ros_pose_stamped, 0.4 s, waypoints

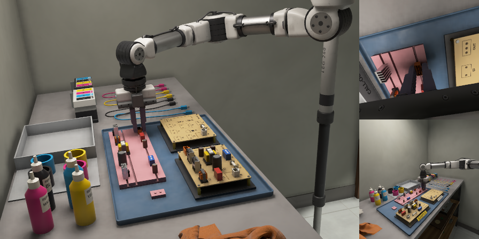R 793 -109 35, 0 0 -100, -100 6 0, 14. Base. Camera 980 1039 490, -25 -90 -36, -95 29 -7
pose: {position: {x: 0.7928, y: -0.1095, z: 0.0355}, orientation: {x: -0.685, y: 0.729, z: 0.001, w: 0.000}}
gripper: {position: 0.0138}
base: {forward: 0.0000, left: 0.0000, turn_left: 0.000}

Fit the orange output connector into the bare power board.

pose: {position: {x: 0.7908, y: -0.1089, z: 0.0455}, orientation: {x: -0.686, y: 0.728, z: -0.002, w: -0.004}}
gripper: {position: 0.0099}
base: {forward: -0.0002, left: -0.0004, turn_left: 0.000}
